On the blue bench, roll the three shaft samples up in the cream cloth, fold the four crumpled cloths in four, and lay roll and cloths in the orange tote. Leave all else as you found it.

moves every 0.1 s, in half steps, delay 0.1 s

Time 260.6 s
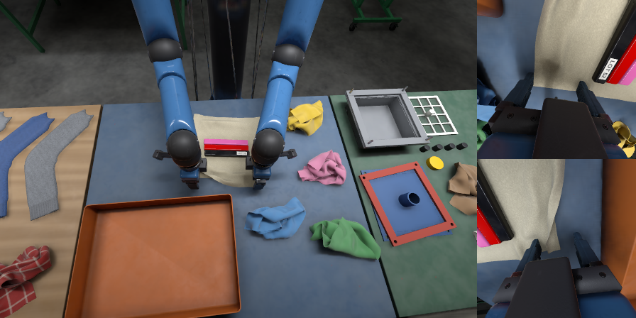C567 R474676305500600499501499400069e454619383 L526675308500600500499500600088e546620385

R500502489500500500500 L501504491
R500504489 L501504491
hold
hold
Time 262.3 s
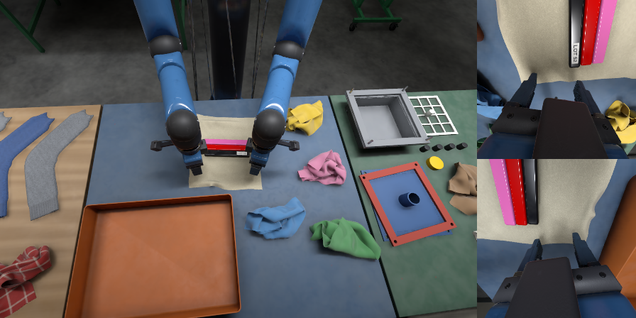C567 R475668316500600499530499405062e452621391 L526668318500600499530500595075e547622393

R502500549502468499500 L498498544500534500500
R502498549500468500496 L499498546501534502496
R502498549500468500500 L499498546501534502500
R502498547500468500500 L499498546500532500496
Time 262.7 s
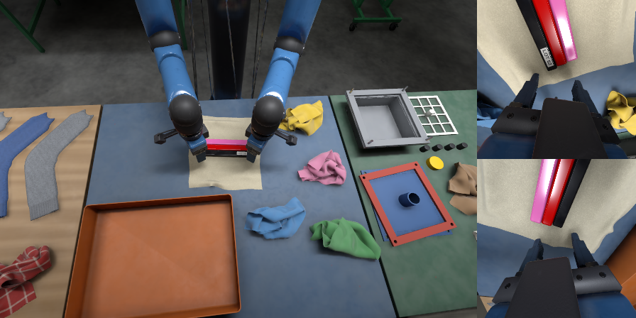C567 R475667328500600499555499417058e449624402 L526667329500600500557500582068e550624404

R502498547500468500500 L496498545500532500500
R502498549501468502496 L498498544500534500497
R502498549501468502500 L498498544500534500500
R502498549502468499500 L499498546502534499496
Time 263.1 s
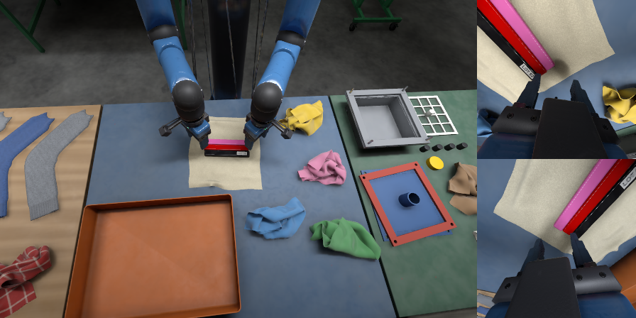C567 R476667337499600499572500431054e447624409 L525667338500600499574500568061e552625410

R502498549502468499500 L499498546502534499500
R502498549500468500496 L499498546500534500496
R502498547500468500500 L498498544500534500500
R502498549500468500500 L498498544500534500497
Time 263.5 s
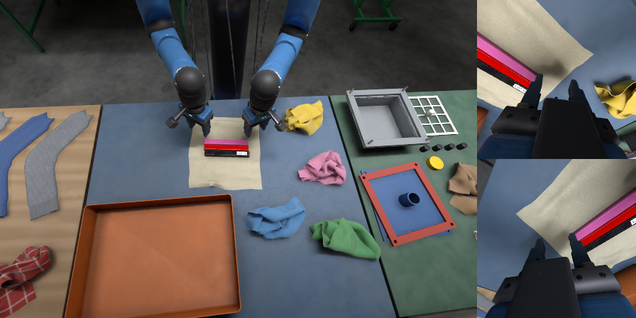C567 R476667348500600500587500450050e444625418 L525666348500600500589500546053e556624418

R502498549500468500500 L499498546500532500500
R502500549502468499495 L499500546501532502496
R502502549502468499500 L497502546503534501500
R502506549500470500500 L498506544502532499500
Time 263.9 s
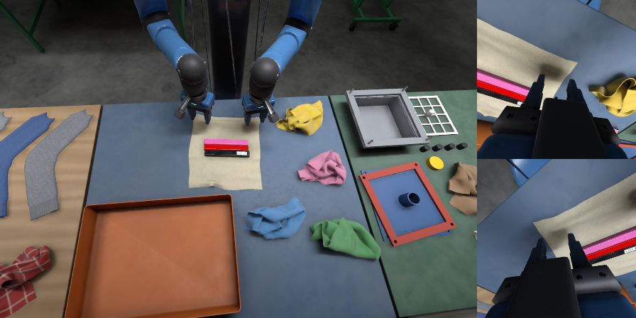C567 R477666358500600500596500473045e439624426 L525666358500600500597500522046e560623427

R501520540500478500500 L499520539500524500500
R501532530500488500500 L499532530500514500500
R500532517 L499530520500506500500
R499522509 L499522509
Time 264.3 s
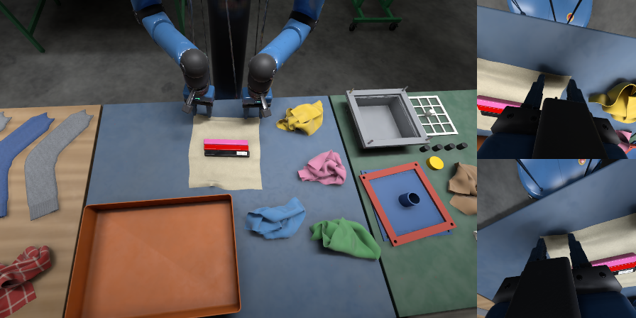C567 R477671366500600499599500487045e433622432 L524671365500600500600500507046e565622433

R500512504 L501512504
hold
L500500500
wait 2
R500502500 L498502501
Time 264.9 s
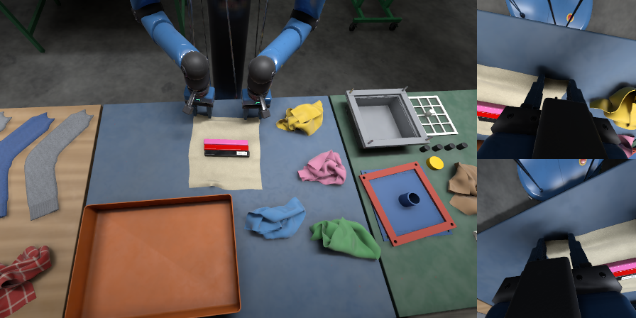C567 R477674367500600500599500487045e432622433 L524673366500600500600500506046e566621434

R501504502 L497504503
R499506503 L495506504
R499508503 L497508503
R501508502 L498508501
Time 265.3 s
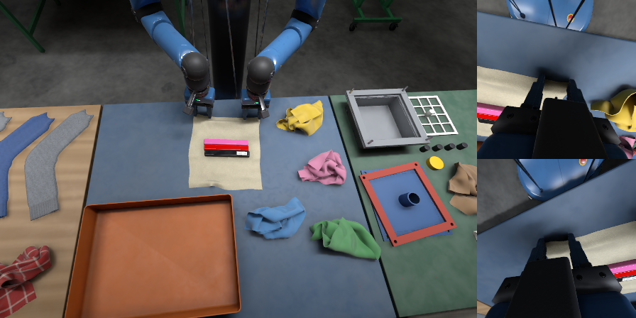C567 R477675367500600499599500487045e432621434 L524675367500600500600500506046e567621434

R501506502 L500508500
R500504500 L500504500
L501502502500500500497
hold
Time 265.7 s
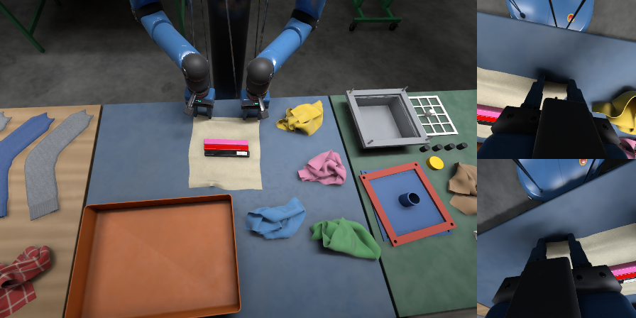C567 R477676368500600499599500487045e432621434 L523675367500600500600500506046e567621434

hold
L500502500500500500508
hold
hold
hold
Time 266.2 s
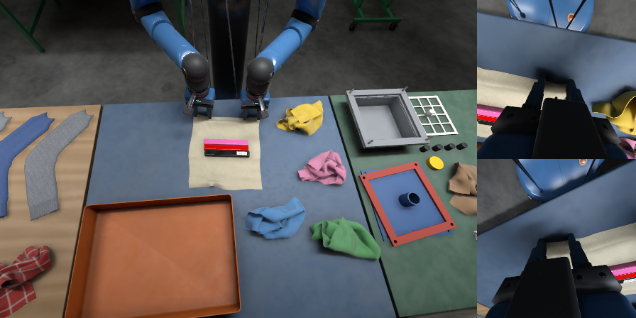C567 R477676368500600499599500487045e432621434 L523675367500600499600500506044e567621434

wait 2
R500502500502498499492 L500502500502500499494
hold
R500502500500500500500 L500502500500500500493
L500502500500500500504
L503502501500500500509
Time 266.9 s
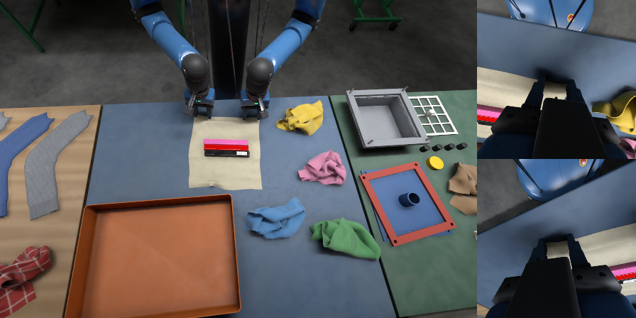C567 R477676368500600500599500487037e432621434 L523675367500600500600500506038e567621434

hold
R500502500500500500496 L500502500502500499496
R503502501 L497502499
R504502500500500500494 L496502500500500500490
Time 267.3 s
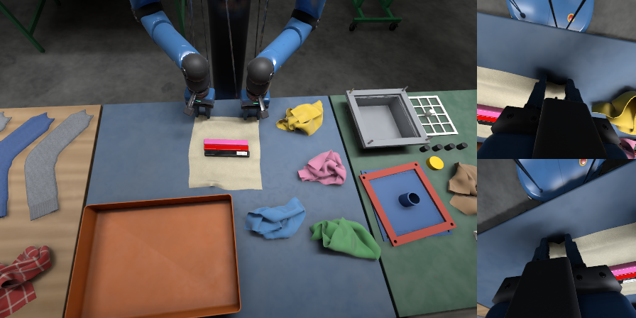C567 R477676368500600499599500487033e432621434 L523675367500600500600500507040e567621434

R506502498 L494502500
R506502498502500499494 L496502500500500500490
R506502500 L496502500
R504502500500500500495 L496502500502500499496
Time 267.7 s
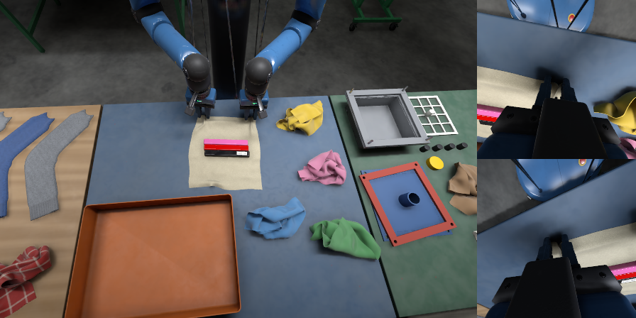C567 R478676367500600500599500487022e432622433 L522675367500600500600500506022e567621433

R504502500 L496502500
R504502500500500500494 L496502500500500500494
R506502500 L494502500
R506502500500500500494 L494502500500500500494
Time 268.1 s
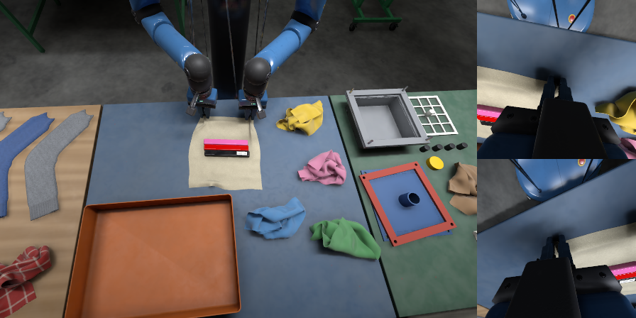C567 R479676367500600499599500487011e432622432 L521675367500600500600500506012e566622432

R506502500500500500494 L496502500500500500494
R506502500 L493502499
R508502499 L489502500
R508502499 L491502499
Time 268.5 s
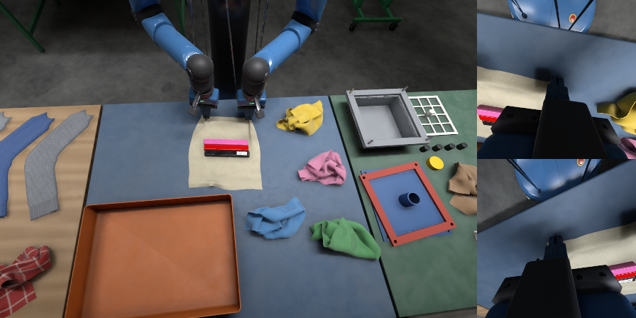C567 R480676367500600499599500487002e432622431 L520675367500600499600500506002e567622431

L496502500
hold
hold
R501498497502496499500 L500498500500502500500
